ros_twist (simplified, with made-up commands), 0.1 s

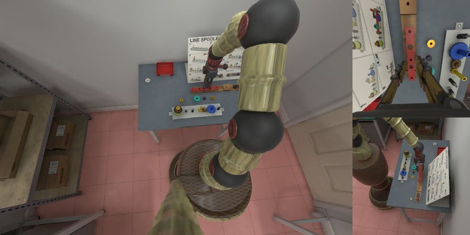R 583 -38 83, 1 0 -100, -100 -5 -1, 30. Camera 34 189 895, 36 -2 -93, -4 -100 0

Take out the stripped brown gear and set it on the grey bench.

twist: {linear: {x: -0.089, y: 0.018, z: 0.072}, angular: {x: 0.00, y: 0.00, z: 0.00}}
gripper: {position: 0.030}
